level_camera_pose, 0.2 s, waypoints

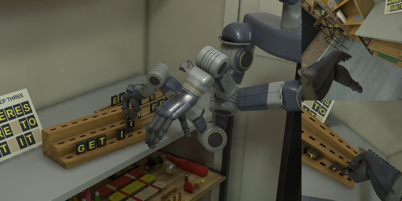R -61 739 1750, -5 100 6, -67 -8 74, 3, tips 15 36 124, 23 54 125, 6 54 125, -10 43 56, -22 42 51. L 61 582 1243, 0 100 0, 91 0 42, 96, tips 15 12 123, 21 -106 124, 4 -106 125, -13 -107 122, -28 -104 102. Base. Camera 843, 1 36 93, 100 -2 0
R485685688495600506433492574003t500500500i500500500m500500500r500500500l500500500 L515646561500600500591500542096t500500500i500500500m500500500r500500500l500500500 B500500500

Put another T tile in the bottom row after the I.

R485688687495600506433492574000t502515495i498493497m499493497
